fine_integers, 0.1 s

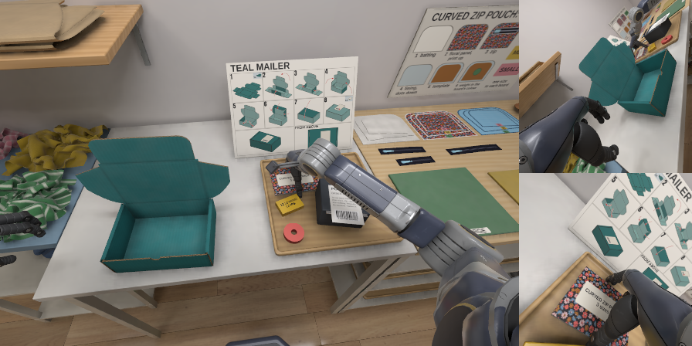R 579 -175 837, 3 -5 -100, 100 4 3, 96, tips 15 -17 121, 22 109 123, 4 112 125, -10 40 66, -21 39 60. L 362 421 976, 37 -9 -93, -68 65 -33, 48, tips 15 -15 124, 24 -78 126, 7 -78 125, -10 -41 66, -21 -39 59. Base. Head -7 49. Camera 110 -8 1412, 66 -8 -75, -12 -99 0
57875,-17534,83686,21377,22211,-251,9600,1464,-1735,12104,2236,10861,12312,449,11233,12494,-991,4049,6602,-2114,3869,5967,36216,42085,97575,-11466,25718,-3390,4792,1488,-1526,12450,2381,-7815,12555,687,-7822,12524,-982,-4062,6570,-2134,-3868,5930,0,0,0,-1196,8487

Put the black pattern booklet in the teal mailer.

57850,-17571,83480,21411,22244,-322,8991,1457,-1008,12369,2433,10411,12483,630,10111,12565,-998,4056,6525,-2089,3867,5969,36272,42064,97571,-11463,25716,-3387,4843,1460,-1511,12454,2378,-7821,12553,678,-7745,12526,-985,-4068,6580,-2111,-3860,5923,-19,20,1,-1174,8476
